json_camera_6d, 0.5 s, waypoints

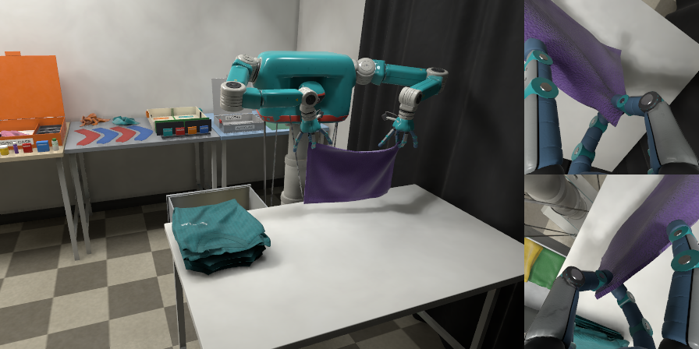R 210 -118 1603, 17 85 49, 12 48 -87, 0, tips 0 -7 120, 75 0 122, 0 5 119, -75 0 122. L 583 -123 1645, -5 88 47, -10 -48 87, 0, tips 0 8 120, 83 0 119, 0 -2 118, -75 0 122. Base. Camera 1615, 3 -92 -39
{"right": {"position": [0.210, -0.118, 1.603], "rotation": [0.978, -0.207, 0.025, 0.123, 0.478, -0.870], "gripper": 0.000, "thumb": [0.000, -0.007, 0.120], "index": [0.075, 0.000, 0.122], "middle": [0.000, 0.005, 0.119], "ring": [-0.075, 0.000, 0.122]}, "left": {"position": [0.583, -0.123, 1.645], "rotation": [-0.993, 0.004, -0.114, -0.102, -0.475, 0.874], "gripper": 0.000, "thumb": [0.000, 0.008, 0.120], "index": [0.083, 0.000, 0.119], "middle": [0.000, -0.002, 0.118], "ring": [-0.075, 0.000, 0.122]}, "base": [0.000, 0.000, 0.000]}

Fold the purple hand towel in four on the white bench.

{"right": {"position": [0.201, -0.119, 1.640], "rotation": [0.983, -0.183, -0.029, 0.064, 0.481, -0.874], "gripper": 0.000, "thumb": [0.000, 0.008, 0.109], "index": [0.075, 0.000, 0.122], "middle": [0.000, -0.018, 0.101], "ring": [-0.075, 0.000, 0.122]}, "left": {"position": [0.577, -0.115, 1.660], "rotation": [-0.998, -0.019, -0.058, -0.042, -0.481, 0.876], "gripper": 0.000, "thumb": [0.000, -0.008, 0.108], "index": [0.085, 0.000, 0.117], "middle": [0.000, 0.019, 0.100], "ring": [-0.075, 0.000, 0.122]}, "base": [0.000, 0.000, 0.000]}
